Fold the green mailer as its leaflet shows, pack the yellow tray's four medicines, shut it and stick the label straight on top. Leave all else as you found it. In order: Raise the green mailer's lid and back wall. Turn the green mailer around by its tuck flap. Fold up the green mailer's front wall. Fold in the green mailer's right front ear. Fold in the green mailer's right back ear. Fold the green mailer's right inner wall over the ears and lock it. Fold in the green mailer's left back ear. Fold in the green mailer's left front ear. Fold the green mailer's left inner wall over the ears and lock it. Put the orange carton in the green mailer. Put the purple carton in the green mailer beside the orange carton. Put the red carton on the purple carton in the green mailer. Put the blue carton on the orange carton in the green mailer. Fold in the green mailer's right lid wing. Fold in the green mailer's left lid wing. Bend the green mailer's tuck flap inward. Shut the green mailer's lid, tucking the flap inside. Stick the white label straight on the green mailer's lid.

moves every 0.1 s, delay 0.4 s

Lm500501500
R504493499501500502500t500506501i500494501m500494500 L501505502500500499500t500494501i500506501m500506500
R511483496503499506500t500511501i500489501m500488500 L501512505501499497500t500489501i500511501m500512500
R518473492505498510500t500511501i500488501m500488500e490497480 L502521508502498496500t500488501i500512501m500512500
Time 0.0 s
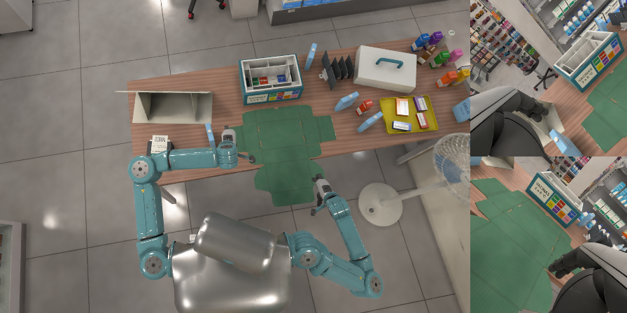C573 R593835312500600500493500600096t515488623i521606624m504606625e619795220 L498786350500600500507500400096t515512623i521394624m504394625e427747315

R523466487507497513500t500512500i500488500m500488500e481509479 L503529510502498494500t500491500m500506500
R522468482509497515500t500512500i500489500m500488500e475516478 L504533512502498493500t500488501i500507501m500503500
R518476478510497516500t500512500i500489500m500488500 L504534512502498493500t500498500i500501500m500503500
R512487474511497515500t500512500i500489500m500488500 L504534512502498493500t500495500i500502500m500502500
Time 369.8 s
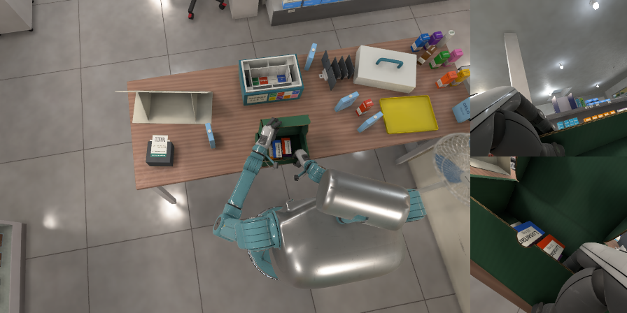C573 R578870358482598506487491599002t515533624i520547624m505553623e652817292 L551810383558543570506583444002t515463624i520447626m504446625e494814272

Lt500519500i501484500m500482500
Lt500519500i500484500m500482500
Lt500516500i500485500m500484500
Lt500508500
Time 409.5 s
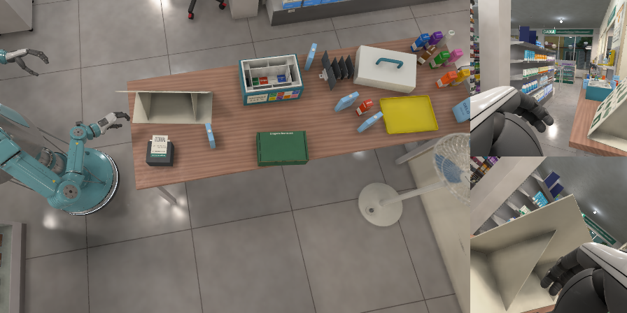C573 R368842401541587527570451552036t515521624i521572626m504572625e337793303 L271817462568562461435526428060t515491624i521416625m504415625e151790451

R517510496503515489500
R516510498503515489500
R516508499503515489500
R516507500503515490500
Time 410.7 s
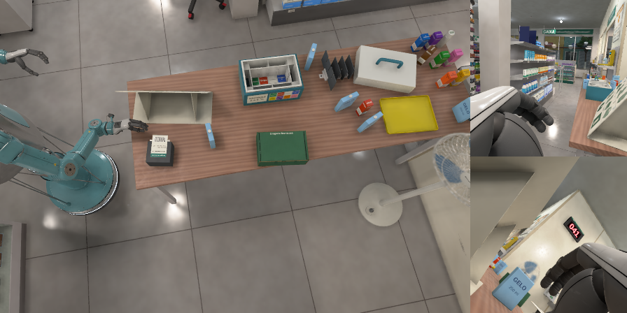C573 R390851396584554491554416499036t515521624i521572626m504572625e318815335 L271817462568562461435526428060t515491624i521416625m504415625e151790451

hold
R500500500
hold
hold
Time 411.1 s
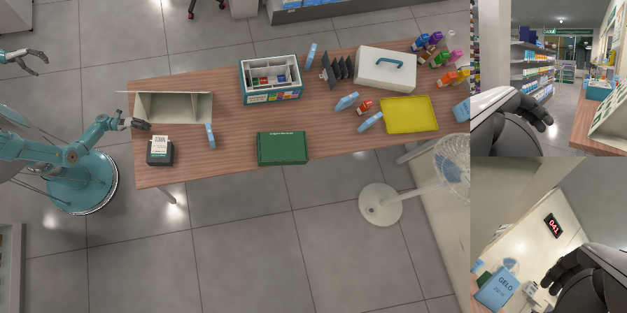C573 R394852397587547482545411490036t515521624i521572626m504572625e318815349 L271817462568562461435526428060t515491624i521416625m504415625e151790451

hold
R499500499
hold
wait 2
R506501498
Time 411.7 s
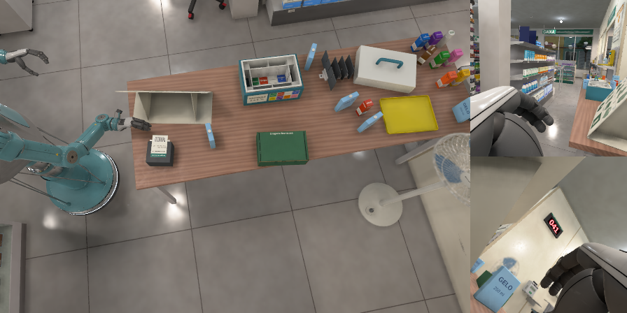C573 R394852397587547482546412490036t515521624i521572626m504572625e318815349 L271817462568562461435526428060t515491624i521416625m504415625e151790451

R512503496
R518504494499500499500
R522504493
R524504492500500498500
R522504491
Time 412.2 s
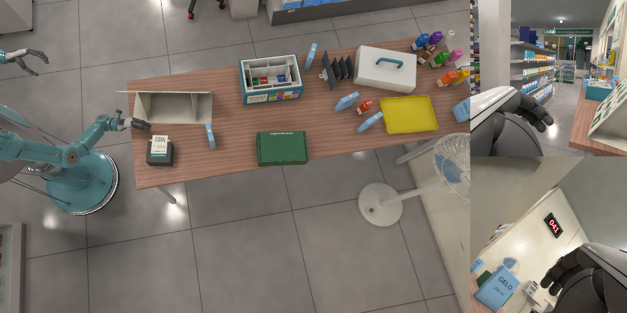C573 R394852397587547482546412490036t515521624i521572626m504572625e318815349 L271817462568562461435526428060t515491624i521416625m504415625e151790451

R517503490500500499500
R511502489
R506502489
R504501489
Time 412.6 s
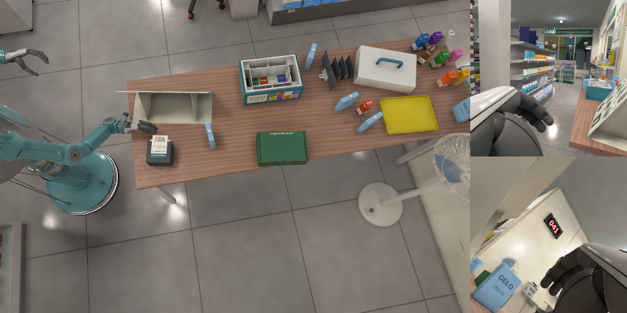C573 R403853394587545482544411491036t515521624i521572626m504572625e322813351 L271817462568562461435526428060t515491624i521416625m504415625e151790451

R503500491
R501500493
hold
hold
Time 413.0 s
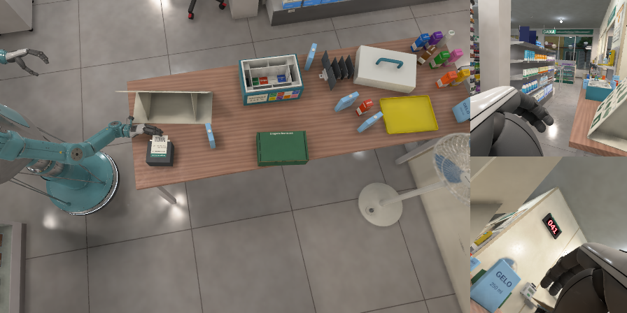C573 R409854389588544482543410491036t515521624i521572626m504572625e325812351 L271817462568562461435526428060t515491624i521416625m504415625e151790451

hold
Rt500505500i500494500m500495500
hold
Rt500505500i500494500m500495500
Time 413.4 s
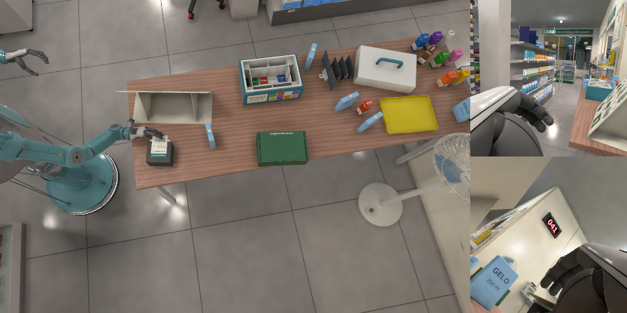C573 R409855386588544482543410491036t515521624i521572626m504572625e325812348 L271817462568562461435526428060t515491624i521416625m504415625e151790451

Rt500505500i500494500m500495500
Rt500505500i500494500m500495500
Rt500505500i500494500m500495500
Rt500504500i500494500m500494500
Rt500505500i500494500m500494500
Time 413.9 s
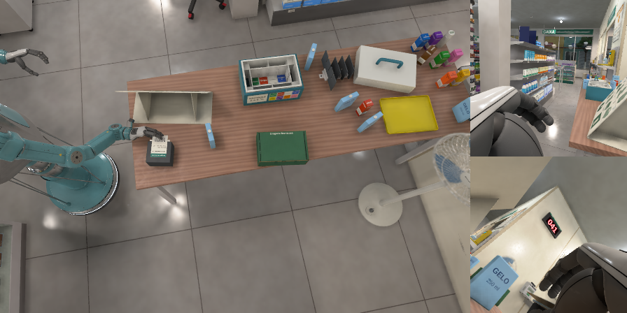C573 R409854386588544482543410491026t515526624i521566626m504568625e325812348 L271817462568562461435526428060t515491624i521416625m504415625e151790451

Rt500505500i500494500m500494500
Rt500505500i500493500m500494500
Rt500505500m500494500
Rt499505500i500498499m500495500
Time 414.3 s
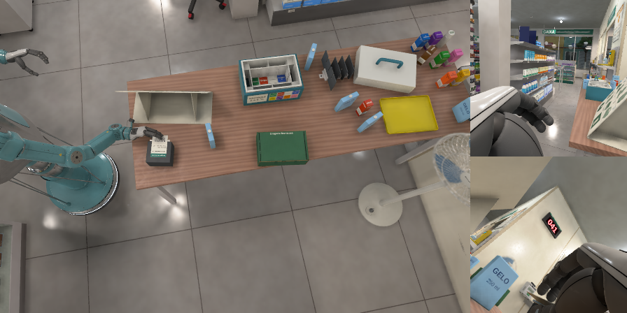C573 R409854386588544482543410491014t515531625i521559626m504561626e325812348 L271817462568562461435526428060t515491624i521416625m504415625e151790451

Ri500499499m500499499
Rt500504498i500494498m500498498
Rt501509496i499492497m501496497
Rt501511496i499490497m501495498
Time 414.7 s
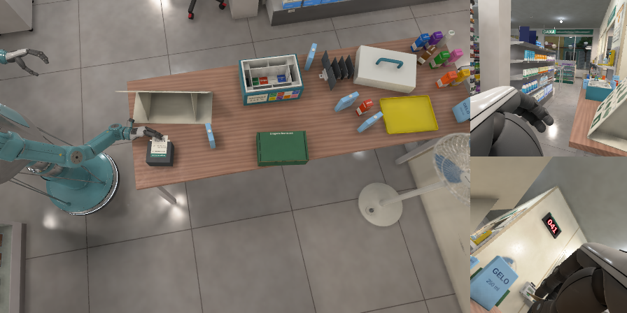C573 R409854386588544482543410491002t516537625i521553627m504554626e325812348 L271817462568562461435526428060t515491624i521416625m504415625e151790451

Rt501511496
Ri499492497m500497499
hold
hold
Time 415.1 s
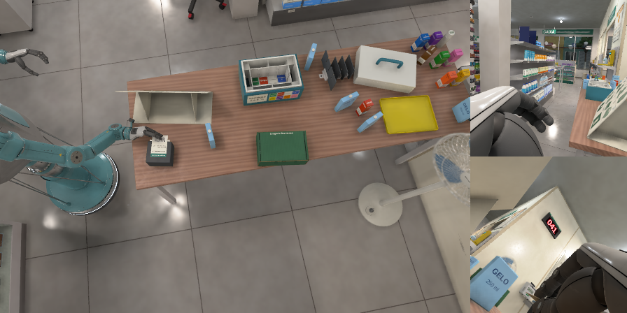C573 R409854386588544482543410491000t515538624i521551626m504553625e325812348 L271817462568562461435526428060t515491624i521416625m504415625e151790451

hold
hold
hold
hold
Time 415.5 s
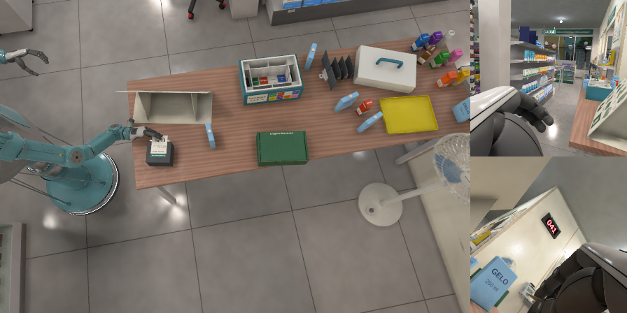C573 R409854386588544481543410491000t515538624i521551626m504552625e325812348 L271817462568562461435526428060t515491624i521416625m504415625e151790451

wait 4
R501500503
R501499505
R501498508
R501496511t503511497m500498499
R499494511
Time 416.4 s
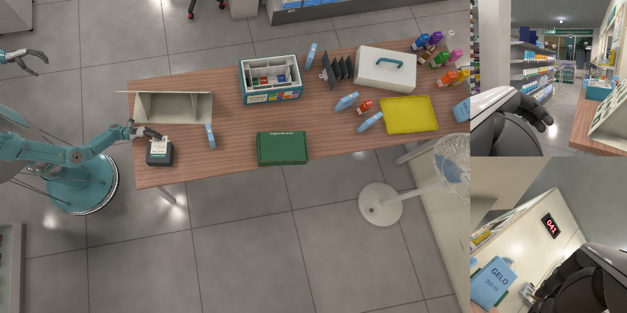C573 R409854386588543481543410491000t515538624i521551626m504552625e325812348 L271817462568562461435526428060t515491624i521416625m504415625e151790451

R497490512
R497487513
R496486513
R494483512
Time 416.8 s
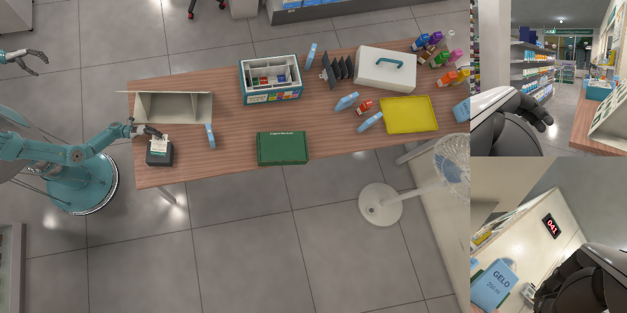C573 R409853389588544482543410491000t516540624i521550626m504552625e325812350 L271817462568562461435526428060t515491624i521416625m504415625e151790451

R492480510
R489477507
R486474505
R485473503e500501485
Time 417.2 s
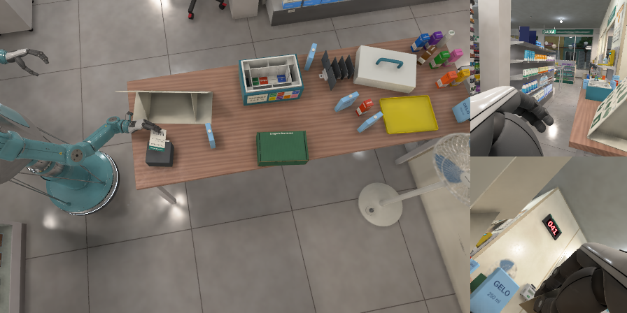C573 R408848394588544482543410491000t516540624i521550626m504553625e325812350 L271817462568562461435526428060t515491624i521416625m504415625e151790451

R486474502
R488479502
R491484502
R495491501
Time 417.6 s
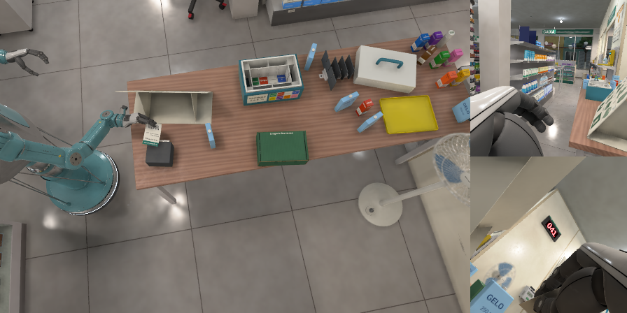C573 R403838398588544482544410491000t516540624i521550626m504553625e324813346 L271817462568562461435526428060t515491624i521416625m504415625e151790451

hold
hold
hold
R499497498499497502500 L501500501501502501500t500497500i500503500m500503500
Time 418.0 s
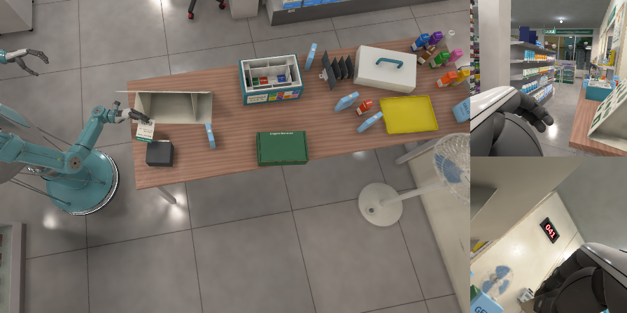C573 R398829399588544482544410491000t516540624i521550626m504553625e324813341 L271817462568562461435526428060t515491624i521416625m504415625e151790451

R497493494499493505500 L502500502503503501500t500491500i500509500m500508500
R495490491499489508500 L503500503505505502500t500488500i500512500m500512500
R494488489498486510500 L503500503506506503500t500489500i500510500m500511500
R492487490498485511500 L503500504506507503500t501491499m500503499
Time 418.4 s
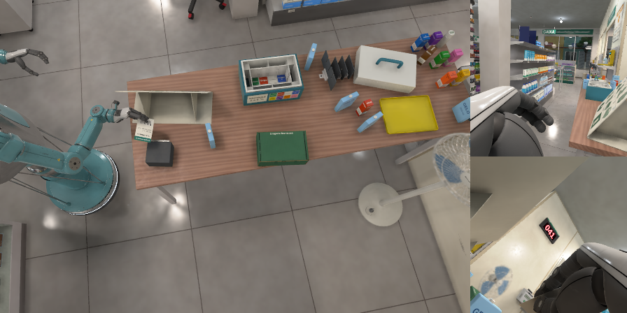C573 R398828399588544482543410491000t516540624i521550626m504553625e323813341 L271817462568562461435526428060t515491624i521416625m504415625e151790451

R491487491499485511500 L503501504506507503500t500501500i500501500m500502500
R490488494500485511500 L503500503506507504500t500501500
R488489496500485511500 L503499503506506504500t501488497i500509498m500506499
R486490498501486511500e513477470 L502499503506506503500t500499500i500501500m500502500
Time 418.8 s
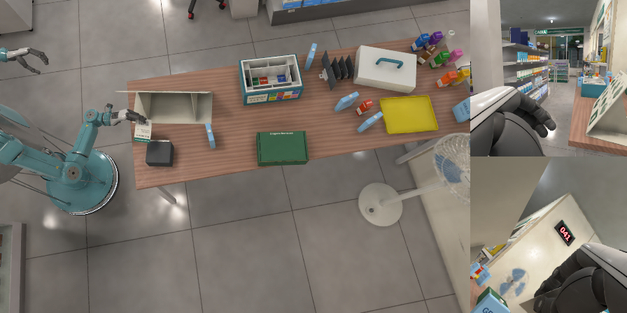C573 R396825396584553493553415500000t516540624i521550626m504553625e325811328 L272817463564567461430528435038t515480624i521427625m504427625e153787457

R485490499501486512500e515476473 L501499503506507503500t500494499i500504499m500503499
R484490502502486512500e513476477 L501498503506507503500t499505501i500496501m500498500
R483492504503486512500 L502499504505507504500m500499501
R482492506504487513500 L502499504505507504500
